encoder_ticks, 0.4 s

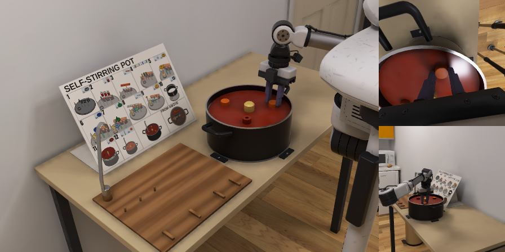R joints 82 96 -73 120 111 -97 -57, 609 -118 130, -2 14 -99, -99 -15 0, 28. Torso joints 540. Base. Camera -193 831 835, 67 -50 -54, -63 -78 -6
2981,3141,1221,3411,3311,939,1398,28,540,0,0,2048

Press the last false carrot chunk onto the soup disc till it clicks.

2983,3149,1223,3409,3320,943,1395,20,540,0,0,2048
